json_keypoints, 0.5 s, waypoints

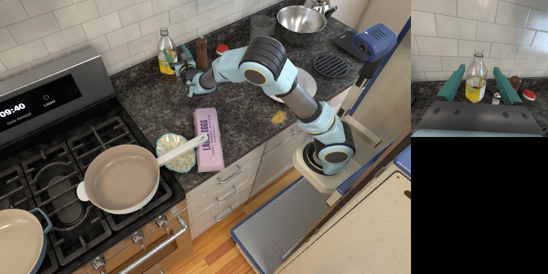R 350 -815 1157, -21 -98 1, -98 21 1, 68. Camera 811 48 1895, -34 -47 -82, -81 58 0
{"arm": {"points": [375.0, -697.4, 1156.4, 392.9, -823.9, 1156.8, 306.9, -805.5, 1157.3]}}

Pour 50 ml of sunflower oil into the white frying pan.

{"arm": {"points": [360.5, -772.5, 1154.3, 378.2, -899.0, 1154.8, 292.7, -880.7, 1155.3]}}
